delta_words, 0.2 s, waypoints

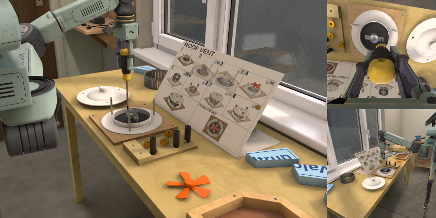R -131 340 1181, 0 100 0, -61 0 79, 35. Base. Camera 568, 0 40 92, 100 -1 0

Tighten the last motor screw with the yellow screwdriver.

R up 6 ccw 16 close 9 B500500500
